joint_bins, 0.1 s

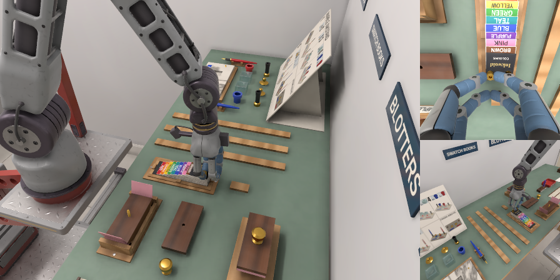R joints -16 17 133 -1 26 -75, 682 110 905, 8 1 -100, -4 100 1, 9, tips 18 -11 146, 18 13 146, -18 6 143, -18 -6 143. Torso joints 384. Base. Camera 845 -433 1498, -22 73 -65, 96 29 0

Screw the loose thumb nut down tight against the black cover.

128 128 128 122 130 175 0 128 128 128 128 127 128 128 127 128 128 128 128 128 128 128 128
